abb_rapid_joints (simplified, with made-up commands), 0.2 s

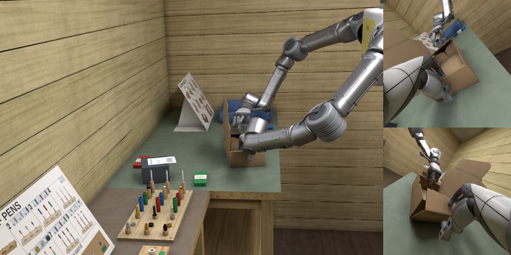R joints 59 51 -115 69 36 47 32, 637 -220 72, 12 48 -87, 26 83 49, 29, tips 15 19 122, 16 82 123, 7 47 80, -11 43 72. L joints 36 35 -59 72 -82 30 115, 595 39 44, 15 -20 -97, -29 93 -24, 0, tips 19 -42 119, 19 -64 122, 7 -49 67, -11 -47 60. Torso joints 913. Base. Camera 500 1900 720, 17 -95 -27, -99 -16 -5
T_ROB_R: MoveAbsJ [59.4,51.0,-115.0,68.9,35.9,46.7,32.2], v10, fine, tool0;
T_ROB_R: g_MoveTo 29.1;
T_ROB_R: Set_thumb [14.6,19.4,122.0];
T_ROB_R: Set_index [16.5,82.1,123.4];
T_ROB_R: Set_middle [6.8,47.3,80.1];
T_ROB_R: Set_ring [-10.9,43.3,71.5];
T_ROB_L: MoveAbsJ [36.5,34.9,-59.3,72.2,-81.7,30.0,115.0], v10, fine, tool0;
T_ROB_L: g_MoveTo 0.0;
T_ROB_L: Set_thumb [18.5,-41.9,119.2];
T_ROB_L: Set_index [19.1,-63.6,121.9];
T_ROB_L: Set_middle [7.2,-49.3,67.4];
T_ROB_L: Set_ring [-11.0,-47.1,60.3];
Set_torso [913.5];
Set_base [0.0,0.0,0.0];

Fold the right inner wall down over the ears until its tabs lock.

T_ROB_R: MoveAbsJ [58.0,45.7,-116.9,58.0,34.0,58.0,32.4], v300, fine, tool0;
T_ROB_R: g_MoveTo 29.2;
T_ROB_R: Set_thumb [14.8,19.9,122.1];
T_ROB_R: Set_index [16.6,82.1,123.6];
T_ROB_R: Set_middle [6.8,47.5,80.0];
T_ROB_R: Set_ring [-10.9,43.3,71.6];
T_ROB_L: MoveAbsJ [35.8,34.2,-58.9,70.9,-80.9,30.2,113.2], v30, fine, tool0;
T_ROB_L: g_MoveTo 0.4;
T_ROB_L: Set_thumb [19.3,-58.3,113.1];
T_ROB_L: Set_index [22.5,-45.8,111.8];
T_ROB_L: Set_middle [7.2,-48.7,67.4];
T_ROB_L: Set_ring [-11.0,-47.2,60.3];
